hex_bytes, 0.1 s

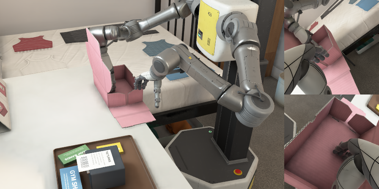R -162 760 1431, -7 93 37, 35 37 -86, 104, tips 7 -25 126, 25 121 129, 8 125 127, -11 120 127. L 39 694 1153, -8 100 -3, 44 0 -90, 104, tips 7 25 126, 25 -128 125, 7 -128 125, -12 -128 121. Base. Camera 1578, 0 51 86, 100 -1 0

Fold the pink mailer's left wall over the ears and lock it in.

80080080080080080000780080080080080080080080080080080080089990285089082D794000800800800800800800800800800800800800800800800
